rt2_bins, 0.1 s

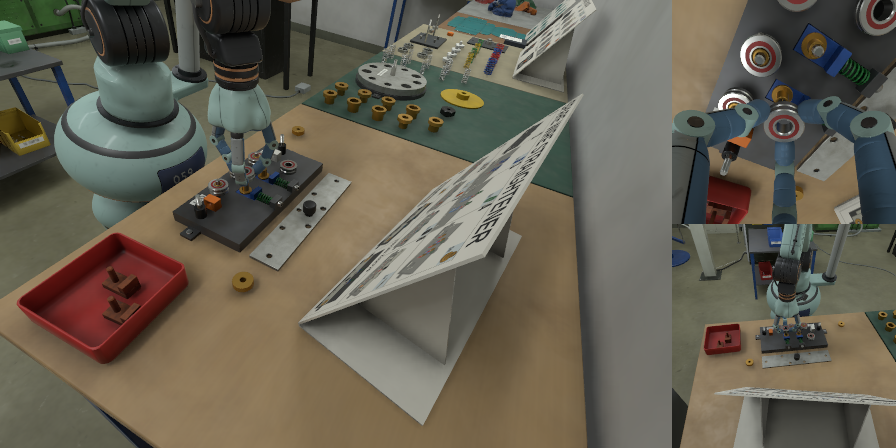R 324 -111 70, 0 0 -100, 100 1 0, 28, tips 0 -21 146, 18 11 146, -20 13 146. Base. Camera 650 -495 423, -26 68 -68, 88 45 12

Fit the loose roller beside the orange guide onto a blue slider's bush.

0 127 129 128 128 128 128 231 128 128 128 128 128 128 128 128 128 128 128 128
